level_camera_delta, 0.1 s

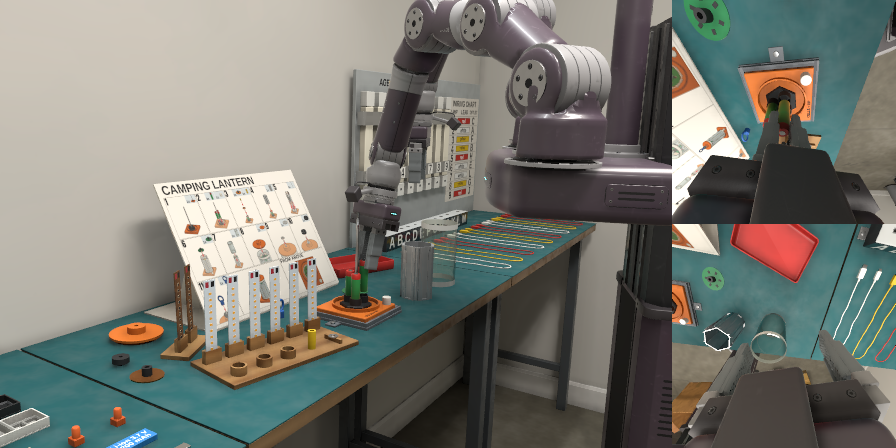R 205 153 1531, 0 100 0, 25 0 97, 94. L 68 299 1220, -17 98 -13, 64 1 -77, 17. Base. Camera 407, 0 18 98, 100 -2 0

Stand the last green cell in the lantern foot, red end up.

R500500500 L499505501500500500483 B500500500
